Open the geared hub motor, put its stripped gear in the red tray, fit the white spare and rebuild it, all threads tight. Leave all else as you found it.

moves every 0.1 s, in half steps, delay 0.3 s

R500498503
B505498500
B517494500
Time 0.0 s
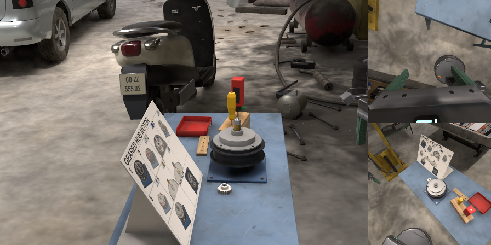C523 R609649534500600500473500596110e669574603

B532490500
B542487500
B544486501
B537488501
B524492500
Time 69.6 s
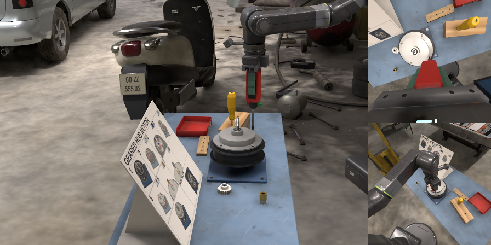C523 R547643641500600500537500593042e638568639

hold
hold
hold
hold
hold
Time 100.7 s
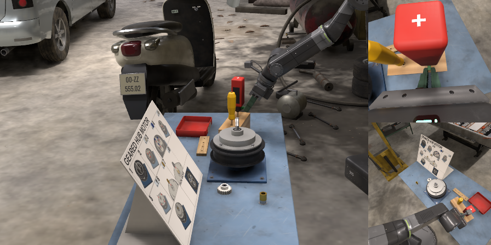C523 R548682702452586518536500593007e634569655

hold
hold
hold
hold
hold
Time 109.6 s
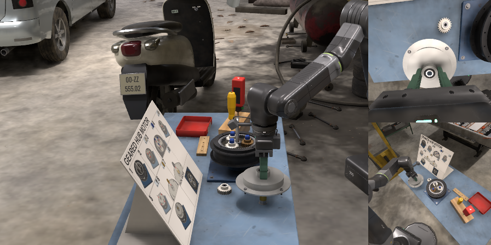C523 R547687575500600500512500599040e619582608

R501524501
R501512501
R501504501
R501500501
hold
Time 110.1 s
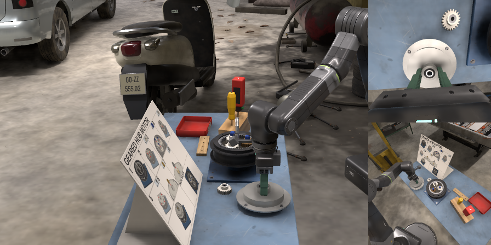C523 R547697575500600500512500599040e616585606

hold
hold
hold
R500498506
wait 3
R501500501500500500520
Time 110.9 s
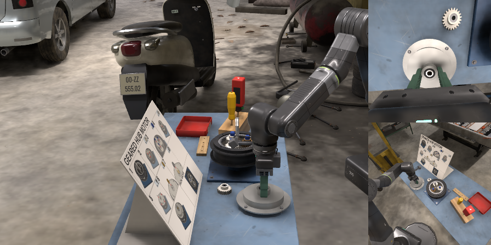C523 R547698575500600500512500599040e616585606

hold
hold
hold
hold
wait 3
R501488501
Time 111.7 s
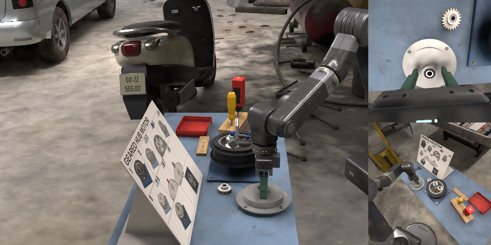C523 R546698575500600500512500599060e615585606

R501476504
R503456514
R503438528500500500475
R502432549500502500500
R500434569500504500500
R500440583500504500500
R502446590500504500500
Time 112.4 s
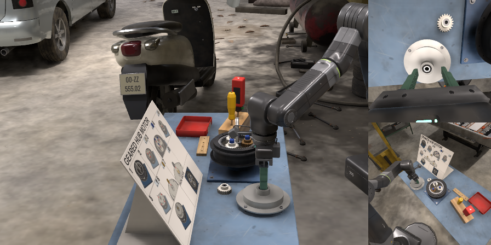C523 R547687580500600500513500599060e621580612

R502456596500504500500
R502466599501506499500
R500470600503506500500
R500474600501504501500
R493480588500504500500
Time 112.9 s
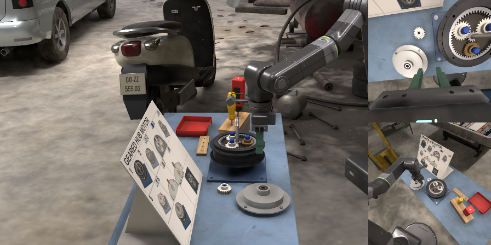C523 R547674601500600499516501599035e627574623

R484490571
R478502546
R478512523501502501500
R485512507
R494506503
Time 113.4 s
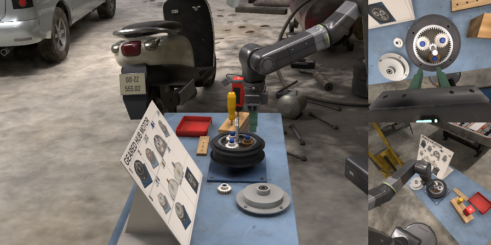C523 R544668627500600499520501598035e627572633

R501502501
R503500500
hold
hold
hold
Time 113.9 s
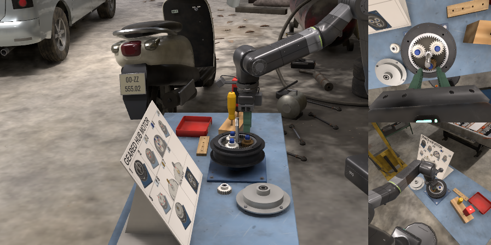C523 R541670629500600500521500598035e625573633

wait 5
R503498500
hold
hold
R501506501
R503516503
R503528503
R503534503
R501528501
R501514501
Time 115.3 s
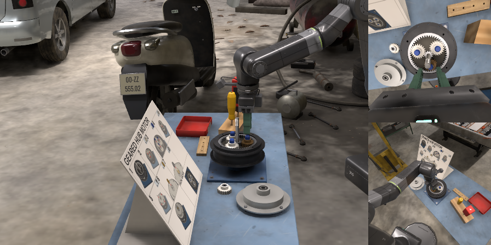C523 R541673629500600500521500598035e624573633

R503504500
hold
hold
R501498501500500500466
hold
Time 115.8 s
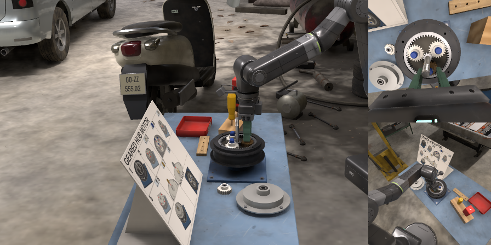C523 R541678629500600500521500598035e622574633

hold
hold
hold
hold
hold
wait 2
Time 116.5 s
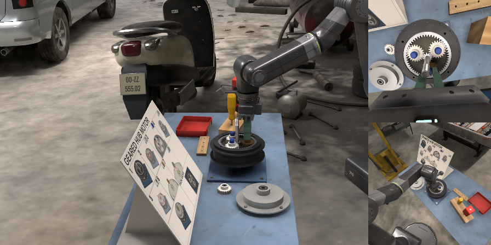C523 R541678629500600500521500598015e622574633

R503494500
R503484500
R504470499
R510462498
R518462501
R530466512
R539476529500498500500
R539496557500496500500
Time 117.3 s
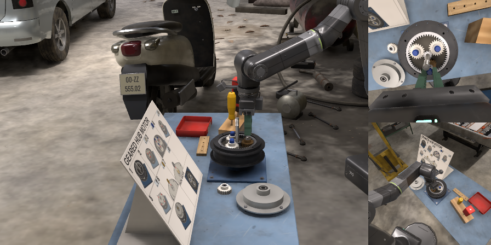C523 R542672629500600500521500598015e627572634

R535518581501494499500
R533532593501494499500
R531540594500494500500
R529552589500496500500
R528564580501496499500
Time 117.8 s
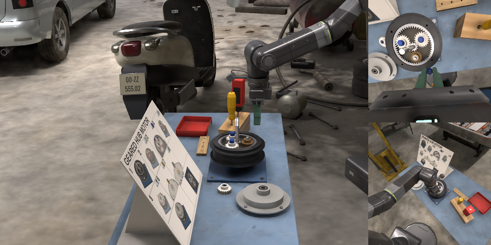C523 R551670641500600500518500598015e633569638

R525574572503496500500
R522580563501496501500
R518580548
R510574532
R506560517
